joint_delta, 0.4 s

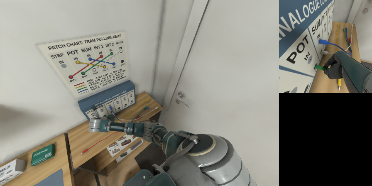R joints 32 10 -56 82 -4 -94 152, 558 -11 55, 53 23 -82, 4 -97 -25, 0, tips 7 46 122, 17 50 125, 7 44 66, -10 40 58, -21 40 53. Torso joints 860. Base. Camera 98 -27 736, 59 -38 -71, -54 -84 0

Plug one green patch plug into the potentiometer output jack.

R509493502477498518499500t509517493i504480491m500501498r500503498l500502498 B500500500
